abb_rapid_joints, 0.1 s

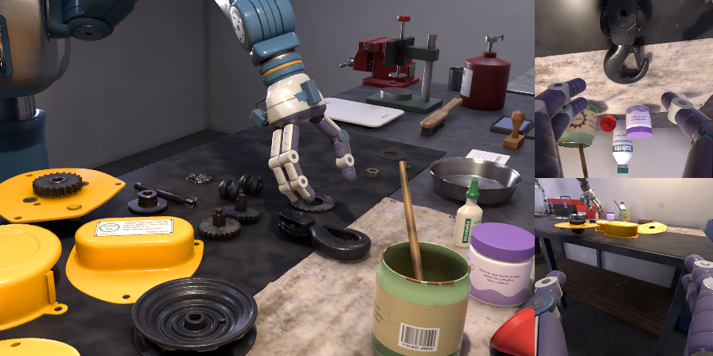R joints 106 41 58 66 -95 -52, 620 -340 967, 33 94 -5, 94 -32 9, 126, tips 0 -75 146, 12 74 147, -12 74 147. L joints 130 32 59 142 39 118, 702 570 997, 40 32 -86, -58 82 3, 82, tips 0 50 146, 12 -49 147, -12 -49 147. Torso joints 692. Camera 1458 341 1305, -91 18 -36, 18 98 3
T_ROB_R: MoveAbsJ [106.2,40.7,58.4,66.3,-94.9,-52.1], vmax, fine, tool0;
T_ROB_R: g_MoveTo 126.1;
T_ROB_R: Set_thumb [0.0,-74.9,145.6];
T_ROB_R: Set_index [11.5,73.7,146.7];
T_ROB_R: Set_middle [-11.5,73.7,146.7];
T_ROB_L: MoveAbsJ [130.0,32.1,59.4,141.7,39.0,118.3], vmax, fine, tool0;
T_ROB_L: g_MoveTo 81.9;
T_ROB_L: Set_thumb [0.0,50.4,145.8];
T_ROB_L: Set_index [11.5,-48.6,146.9];
T_ROB_L: Set_middle [-11.5,-48.6,146.9];
Set_torso [692.3];

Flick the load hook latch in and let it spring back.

T_ROB_R: MoveAbsJ [107.3,41.1,59.1,65.7,-94.6,-51.9], vmax, fine, tool0;
T_ROB_L: MoveAbsJ [130.5,32.3,59.5,141.4,39.3,118.2], vmax, fine, tool0;
T_ROB_L: g_MoveTo 82.2;
T_ROB_L: Set_thumb [0.0,49.9,145.7];
T_ROB_L: Set_index [11.5,-48.9,146.9];
T_ROB_L: Set_middle [-11.5,-48.9,146.9];
Set_torso [684.6];
